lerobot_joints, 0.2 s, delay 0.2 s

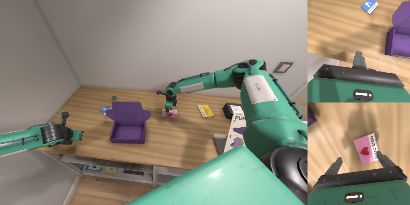R joints 89 48 -123 86 91 -54 -13, 622 -358 85, 4 2 -100, 77 -63 2, 110. L joints 94 46 -125 111 46 -47 62, 608 222 151, 49 -10 -87, -41 -90 -13, 0. Torso joints 804. Base. Head -23 45. Camera 132 -32 748, 65 -28 -71, -39 -92 0
{"right_j1.pos": 89.1, "right_j2.pos": 47.8, "right_j3.pos": -122.9, "right_j4.pos": 85.8, "right_j5.pos": 91.3, "right_j6.pos": -53.6, "right_j7.pos": -12.6, "right_grip.pos": 100, "left_j1.pos": 94.3, "left_j2.pos": 46.1, "left_j3.pos": -124.9, "left_j4.pos": 111.4, "left_j5.pos": 45.5, "left_j6.pos": -46.9, "left_j7.pos": 62.2, "left_grip.pos": 0, "t1.pos": 804.2, "forward.pos": 0.0, "left.pos": 0.0, "turn_left.pos": 0.0, "pan.pos": -22.9, "tilt.pos": 44.7}

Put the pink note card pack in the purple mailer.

{"right_j1.pos": 87.1, "right_j2.pos": 45.7, "right_j3.pos": -121.1, "right_j4.pos": 77.2, "right_j5.pos": 95.7, "right_j6.pos": -57.2, "right_j7.pos": -28.5, "right_grip.pos": 100, "left_j1.pos": 94.2, "left_j2.pos": 45.9, "left_j3.pos": -124.9, "left_j4.pos": 111.4, "left_j5.pos": 45.2, "left_j6.pos": -47.2, "left_j7.pos": 62.3, "left_grip.pos": 0, "t1.pos": 804.3, "forward.pos": 0.0, "left.pos": 0.0, "turn_left.pos": 0.0, "pan.pos": -22.8, "tilt.pos": 44.7}
